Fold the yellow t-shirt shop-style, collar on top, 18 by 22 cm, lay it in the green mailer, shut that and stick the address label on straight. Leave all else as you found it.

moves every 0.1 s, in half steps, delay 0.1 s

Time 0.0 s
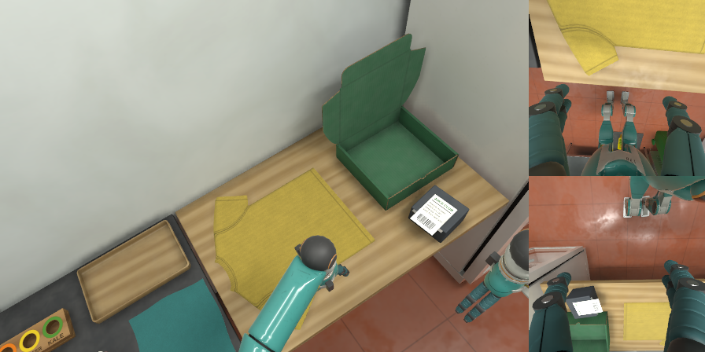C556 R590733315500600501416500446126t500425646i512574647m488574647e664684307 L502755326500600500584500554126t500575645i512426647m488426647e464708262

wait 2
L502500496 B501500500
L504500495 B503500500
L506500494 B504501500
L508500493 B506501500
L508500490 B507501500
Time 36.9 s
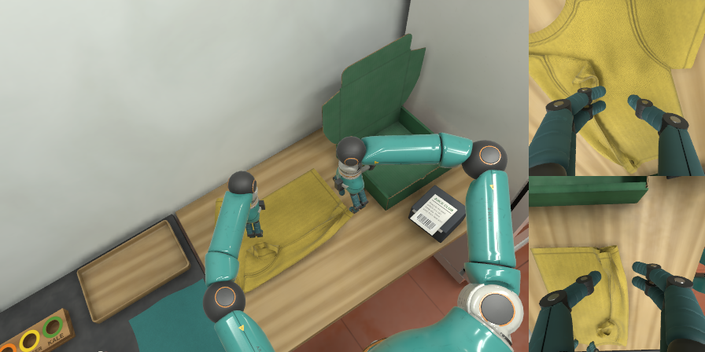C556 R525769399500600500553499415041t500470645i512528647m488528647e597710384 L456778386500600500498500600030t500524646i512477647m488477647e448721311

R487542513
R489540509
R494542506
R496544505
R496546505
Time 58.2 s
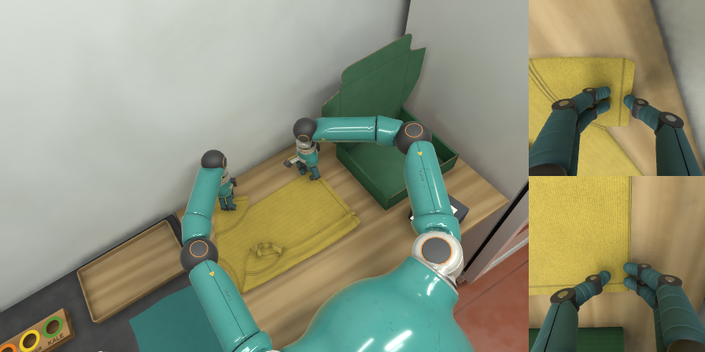C556 R498795440500600500447500585017t500483645i512517647m488517646e569729418 L431794417500600501502499600018t500518645i512483647m488483646e428730342

hold
Rt500498501 Li500499501
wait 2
Rt500504500i500495500m500496500 Lt500495500i500505500m500505500
R502508499 L501508497
R502508496t500504500i500495500m500496500 L500508496t500495500i500505500m500505500
R504508495t500504500i500495500m500496500 L499508494t500496500i500505500m500505500
R504508495i500495500m500496501 Lt500496500i500505500m500504500
R504508495t500503501i500495500m500496501 L500508496t500496500i500505500m500504500
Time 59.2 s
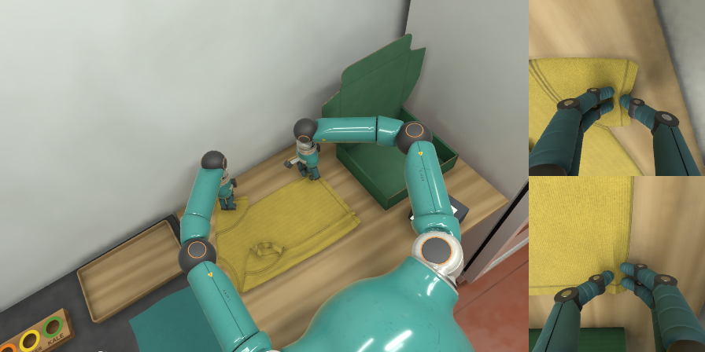C556 R498795440500600500447500585006t500488645i512511647m488512646e569729418 L432794416500600501502499600005t500512645i512490646m488490646e426730341

Rt500503501i500495500m500495500 L500508496t500496500i500505500m500504500
Rt500504501i500495500m500495500 Lt500496500i500505500m500504500
R502508499t500504500i500495500m500495500 Lt500496500i500505500m500504500
Ri500494500m500494500 Lt500500501i500505500m500505500
Rt500500499i500494499m500493499 Lt500501500i500505500m500505500
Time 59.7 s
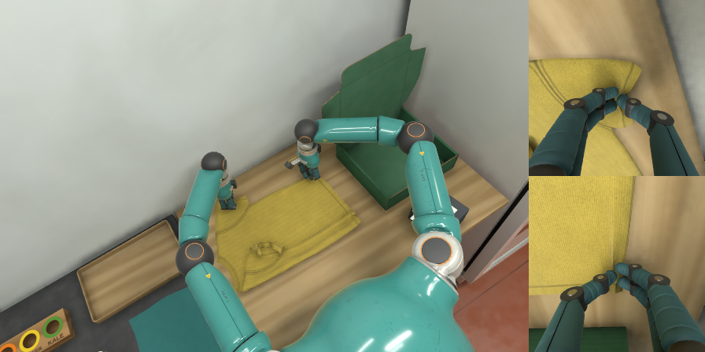C556 R499794439500600500447499585000t500492646i512506647m488507647e570729418 L432794416500600501502499600000t500508646i512495647m488494647e426729341

Rt500502499i500497499m500497499 Lt500499499i500503499m500504499
Rt500514494i500490495m500490495 L498508501t500487494i500510495m500509495
Rt500524487i500482490m500483490 Lt500476488i500517491m500516491
Rt500530481i500477486m500477486 Lt500470481i500523486m500522487
Rt500528482m500478487 Lt500471482
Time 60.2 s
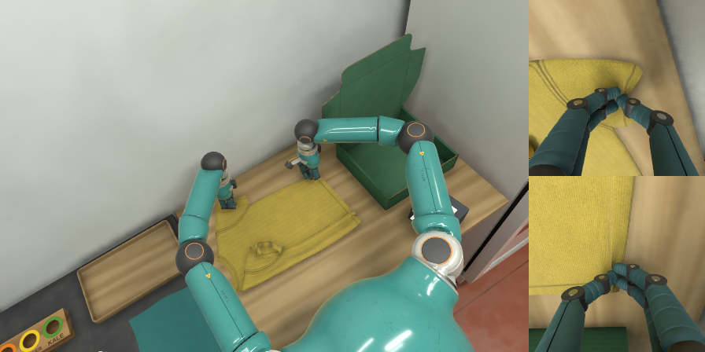C556 R499795439500600500447500585000t500495644i512503646m488504646e570729418 L432794416500600501502499600000t500507645i512498646m488496646e426729341

R500506500 Li500522487
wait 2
R502504499 L500502500
R502502499 L502496496500498500500
R502498496503500501500 L505486492501494502500
R503492493504500502500 L507474489504490502500
R506486491506500506500t500526483 L510464482507486503500
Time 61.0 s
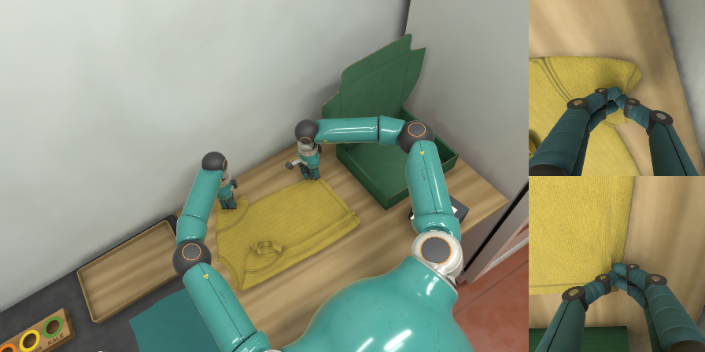C556 R499794438499600502447498585000t500495644i512503646m488504646e571729418 L432791414499600502498498600000t500507645i512498646m488496646e423727339

R508484490509500506500 L514462477508484505500
R507484489510500505500 L518462472509480504500
R509484488511500507500 L521464469511478503500
R510486485512500509500 L521466466512476504500
R511488484512502509500 L522470463513474506500
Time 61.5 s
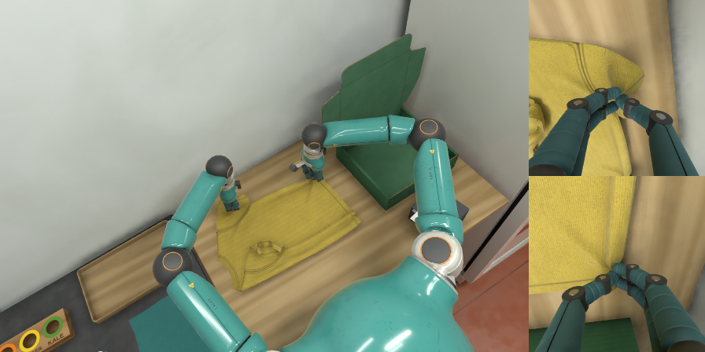C556 R501790435492599512447486584000t500495644i512503646m488504646e579726417 L437781407493599511479488597000t500506645i512498646m488496646e415717330

R511488484515502510500 L526474461515472505500
R510490482515500510500 L526480458515472502500
R511492484513500511500 L524484462517474501500
R511496487511500507500 L520488467514476501500
R506498491508500505500 L514492477510482501500
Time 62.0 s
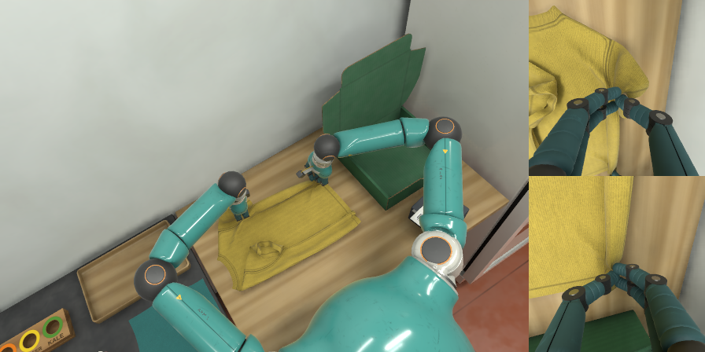C556 R504787431484596525450471581000t500495644i512502646m488504646e587724415 L443775397486596523457473586000t500506645i512498646m488496646e410710321

R503500493505500504500 L511498487505490501500
L504500495
L502500499500498500500
hold
L500500500
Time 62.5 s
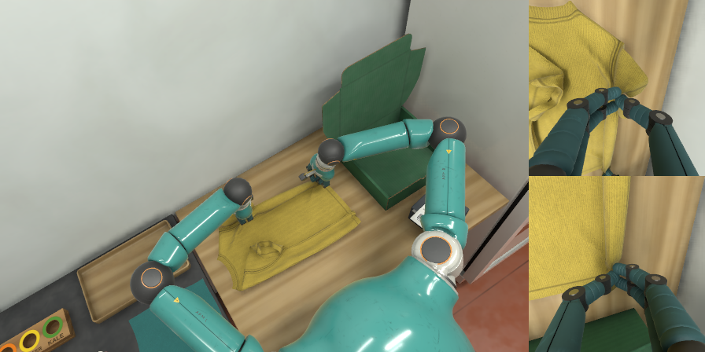C556 R504787431482595527450468581000t500495644i512502646m488504646e588724415 L444775395484596525453470583000t500506645i512498646m488496646e410709320

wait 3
R502498499 L499496498
R502496496503500501500 L501492497502498499500
R505492492504500502500 L503486493504494500500
R506490491504500502500 L504480488504490500500e501482490
R509488488505500504500 L507478484506488499500e500476484
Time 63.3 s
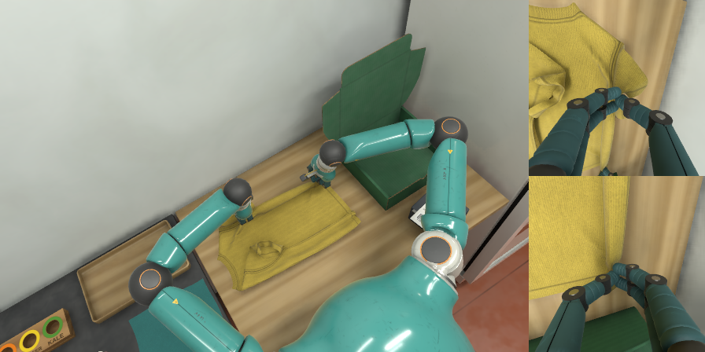C556 R505785429481594529451466580000t500495644i512502646m488504646e590723414 L445772393483595526450469581000t500506645i512498646m488496646e409707318

R510490485508500505500 L509482480506488499500e498482485
R511492487507502503500 L511486479506488499500
R509494488505500504500 L510490482506488499500
R506496491504500502500 L508494486504492500500
R504498495 L504498491503496501500
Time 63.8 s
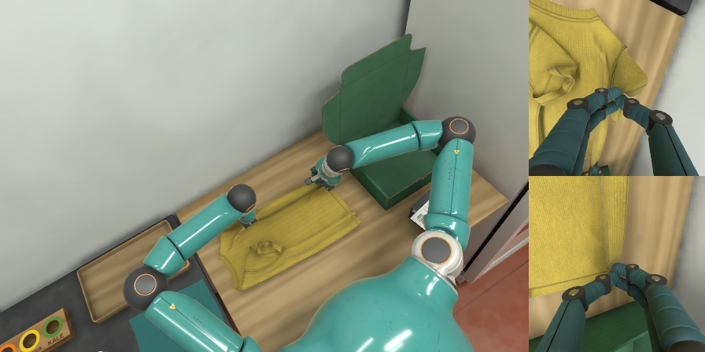C556 R507783426478592534452460578000t500495644i512502646m488504646e594722413 L447769389481593530442465573000t500506645i512498646m488496646e409704315

R501500497 L501500495500498500500
R501500497501500502500
hold
R500500500500500500500
hold
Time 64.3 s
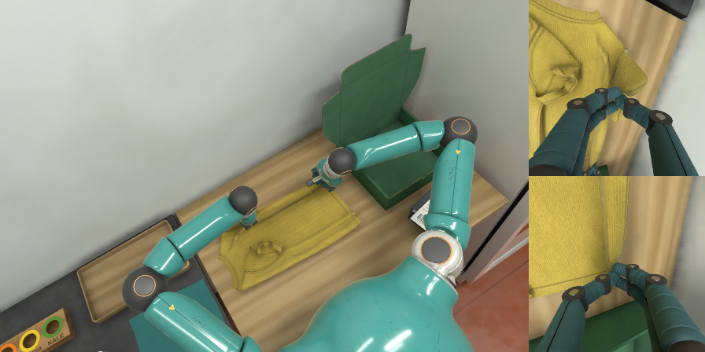C556 R507783426478591534453459578000t500495644i512502646m488504646e594722413 L447768388481593530441465573000t500506645i512498646m488496646e409704315

hold
hold
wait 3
R502500499501500502500 L503500498503498501500
R503502498504500502500 L505500492505496501500
R504502495507500503500 L506502487511492503500
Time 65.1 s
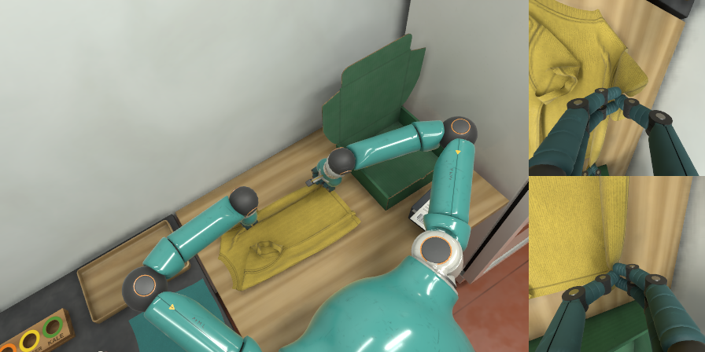C556 R508783425477591535453458578000t500495644i512502646m488504646e595722413 L448769387480593531440463571000t500506645i512498646m488496646e409703314

R505502492509500506500 L510506482515490505500
R508504490511500507500 L514508477518488506500
R509504492512500509500 L517512474519486505500
R508506490512500509500 L516516472521484504500
R508508490511500507500 L516522472523484503500
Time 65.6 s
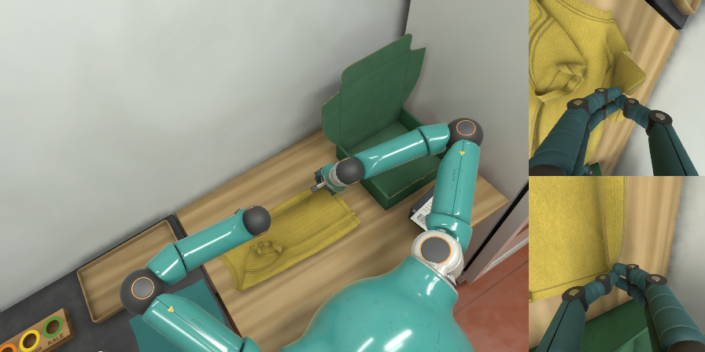C556 R509784423471585544456447572000t500495644i512502646m488504646e598723412 L451771381472585544434449556000t500506645i512498646m488496646e408703313

R508510490511500507500 L517526474523484503500
R506510491511500507500 L517530474523484503500
R508512493509500506500 L516532476520486502500e512514528
R506510494509500506500 L514534477517490501500
R506510494508500505500e506502499 L514532480514490501500
